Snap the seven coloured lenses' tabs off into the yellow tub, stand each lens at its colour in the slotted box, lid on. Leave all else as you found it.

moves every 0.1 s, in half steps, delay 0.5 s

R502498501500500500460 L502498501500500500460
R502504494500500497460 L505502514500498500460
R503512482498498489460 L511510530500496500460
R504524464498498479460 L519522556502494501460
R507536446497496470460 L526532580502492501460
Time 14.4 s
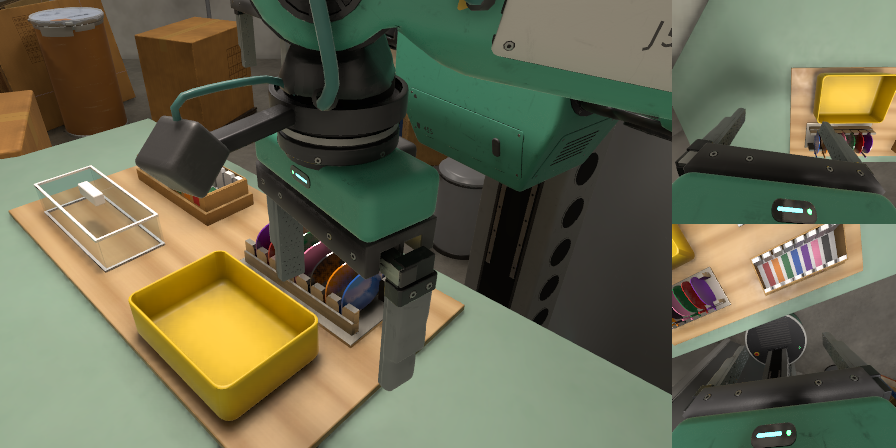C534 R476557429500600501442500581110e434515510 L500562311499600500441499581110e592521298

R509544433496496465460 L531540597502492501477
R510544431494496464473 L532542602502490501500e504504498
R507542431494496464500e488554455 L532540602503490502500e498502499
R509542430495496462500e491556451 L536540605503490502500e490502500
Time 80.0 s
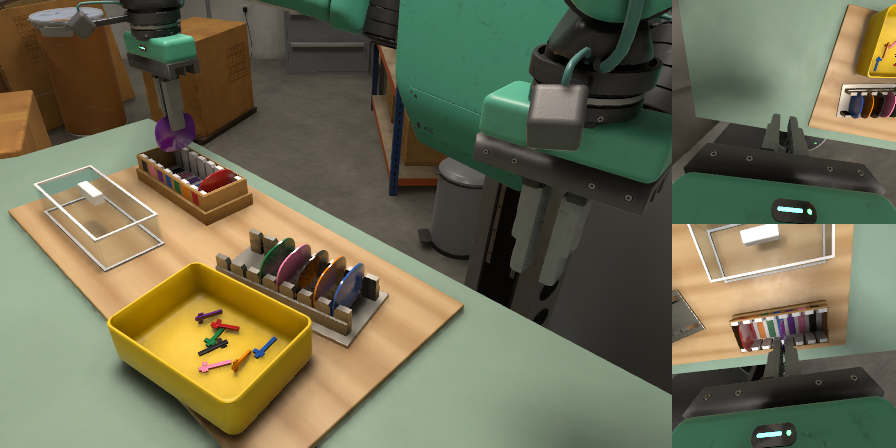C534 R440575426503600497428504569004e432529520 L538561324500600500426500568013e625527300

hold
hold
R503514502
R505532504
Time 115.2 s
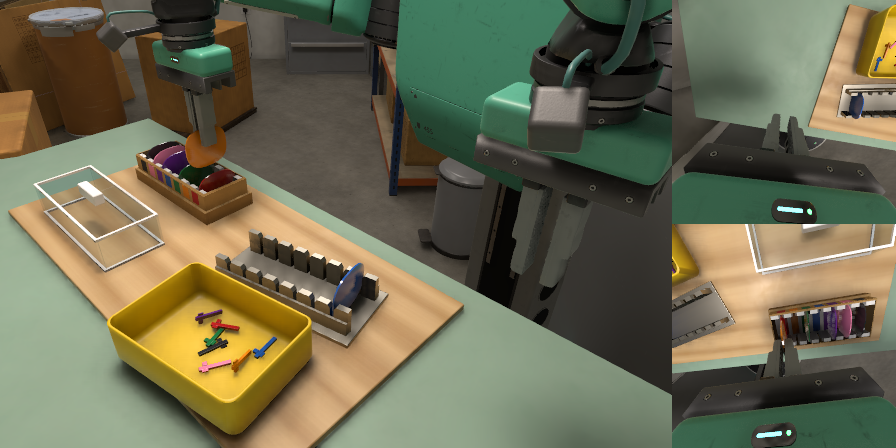C534 R453575413503600498427504568004e430530503 L538562324500600500426500568013e625527300

hold
hold
R500516503
R502532504498500499500
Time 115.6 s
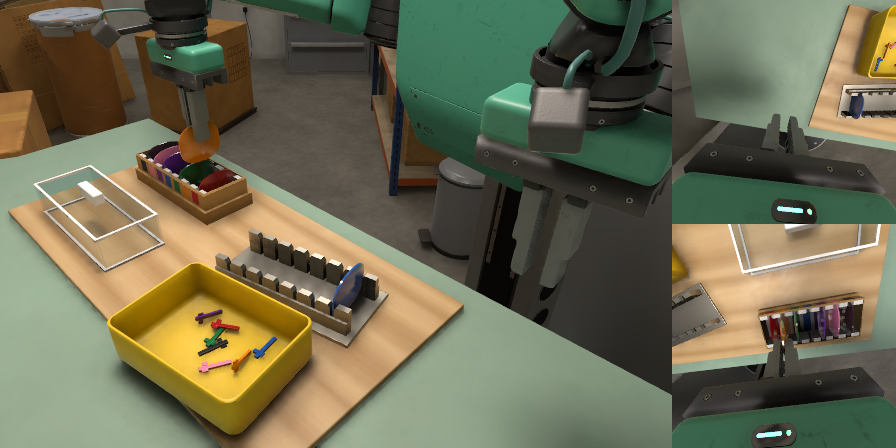C534 R452575414503600498427503569004e430529505 L538562324500600500426500568013e625527300

R502544504
R502546504
R500544503
R502538501
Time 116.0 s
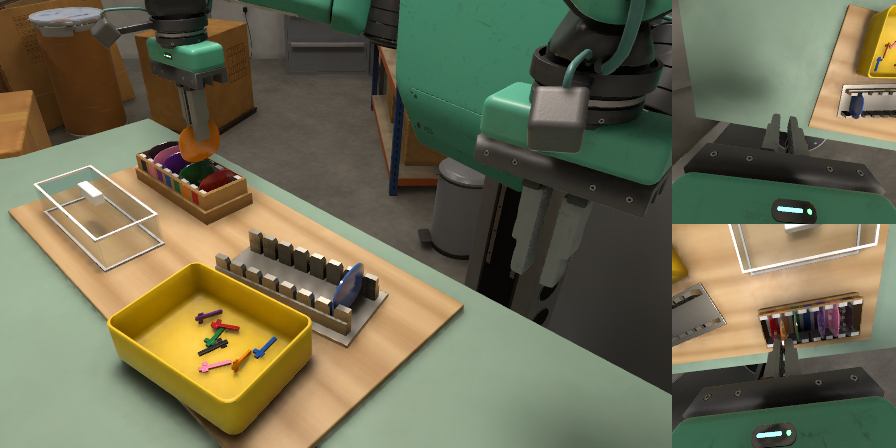C534 R452576414503600498427503569004e430529505 L538562324500600500427500568013e625527300

R502532501
R502528501
R500516503
R500504503
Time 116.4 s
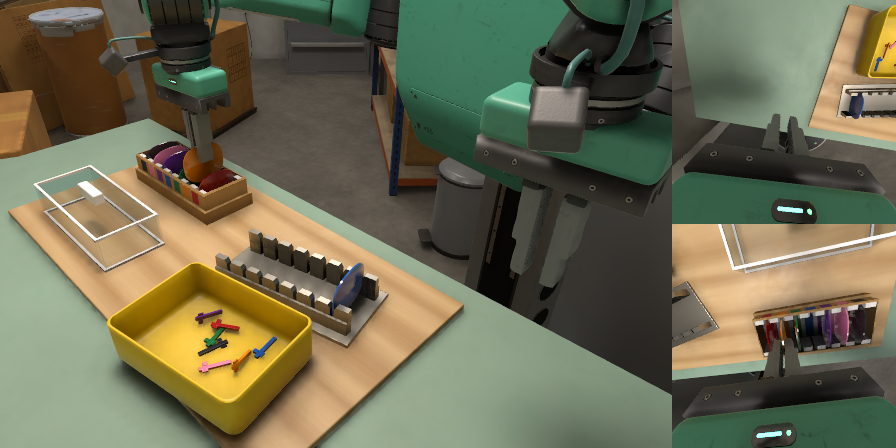C534 R452586415503600497427504569004e429534506 L538562324500600500427500568013e625527300

hold
hold
R500498503499500502510
R500498503499500502508
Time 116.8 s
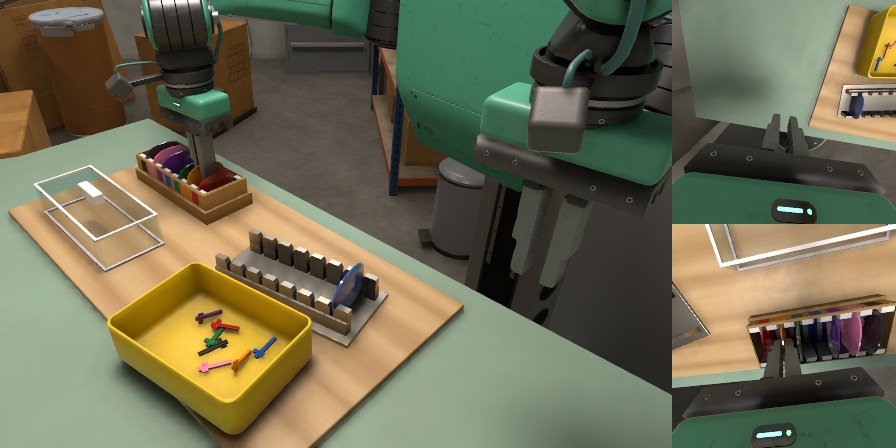C534 R452591414503600497427504569004e429537506 L538562324500600500427500568013e625527300

R502498501500500500500
hold
R502490501
R500476503
R502460501
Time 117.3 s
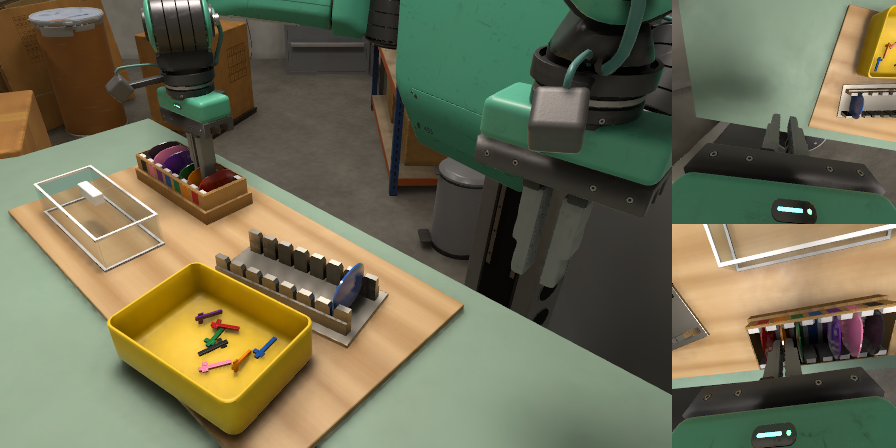C534 R452591414503600497427504569014e429537507 L538562324500600500426500568013e625527300

R503450500
R513456489e502474484
R527472473500498500500
R545486451500494500500
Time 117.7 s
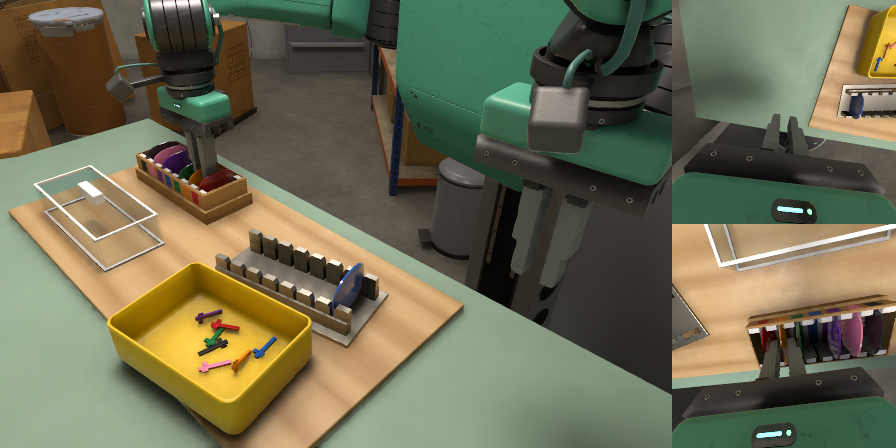C534 R452590414503600497427504569012e429536506 L538562324500600500426500568013e625527300

R559496432502492501500
R568500423502492501500
R573502419500492503500e512486395
R572502421499492502500
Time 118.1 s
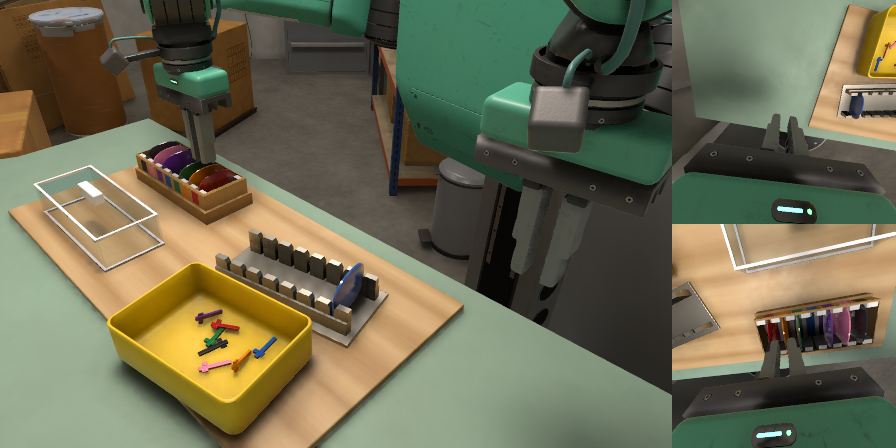C534 R454582413503600497427504569012e429532503 L538562324500600500426500568013e625527300

R572502421499492502500
R571504423500492500500
R571504423500492500500
R571502423500492500500
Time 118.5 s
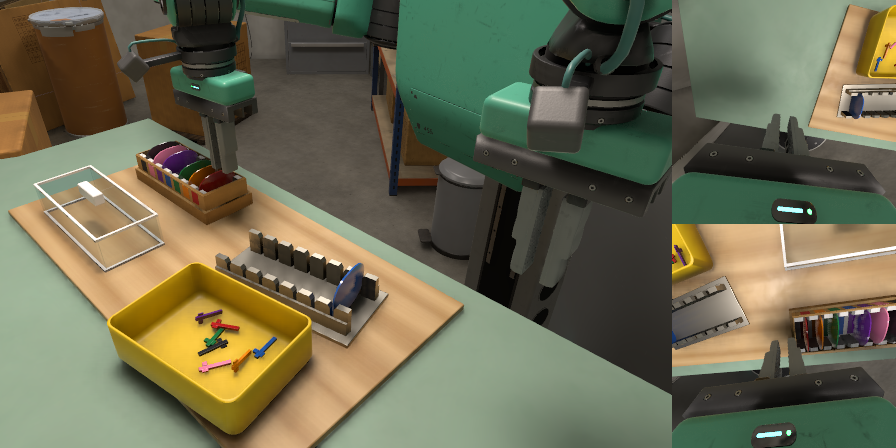C534 R466581398502600499424503564012e431529482 L538562324500600500426500568013e625527300

R572502421499492502500e547494403
R571502423499492502500
R569502424499492502500
R560502434500494500500
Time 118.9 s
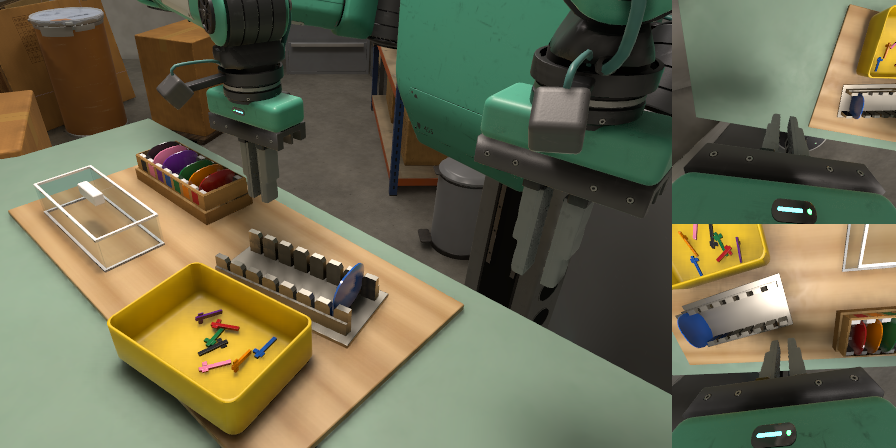C534 R481582381502600499420502560012e437528460 L539562324500600500427500568013e625527300

R544500453500494500500
R526498474
R511498491
hold
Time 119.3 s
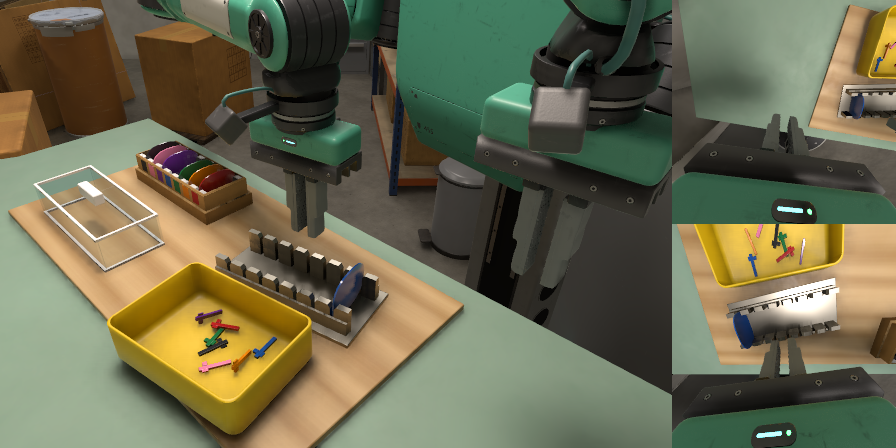C534 R496583364501600500417501555012e448528440 L539562324500600500426500568013e625527300

hold
hold
hold
R499514502499500502500
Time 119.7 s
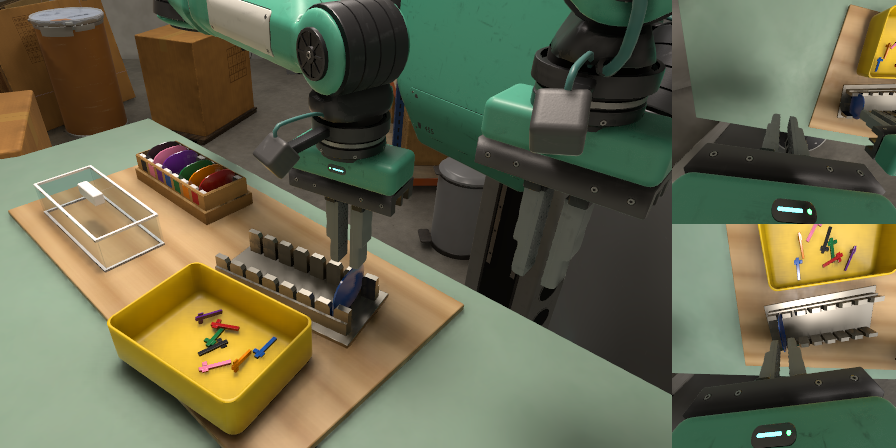C534 R504583354500600500415500552012e454528432 L539562324500600500426500568013e625527300

R499530502
R500540500
R500536500
R500522503
hold
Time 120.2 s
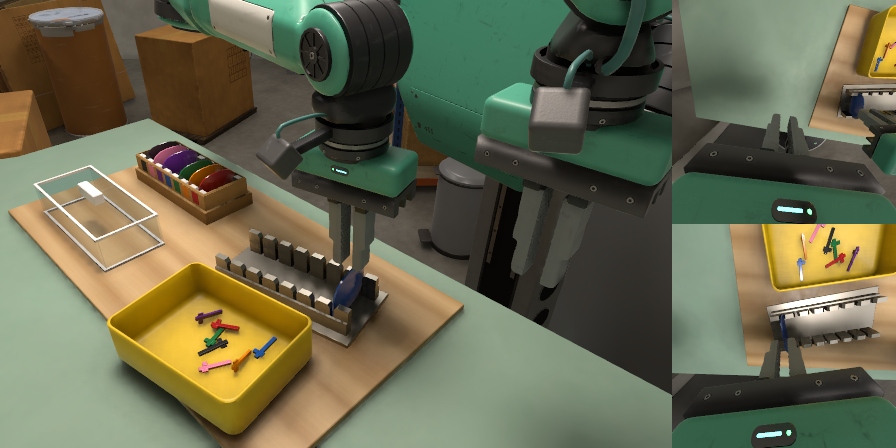C534 R504583354500600500415500552012e453528432 L539562324500600500426500568013e625527300

hold
R500498503500500500488
hold
hold
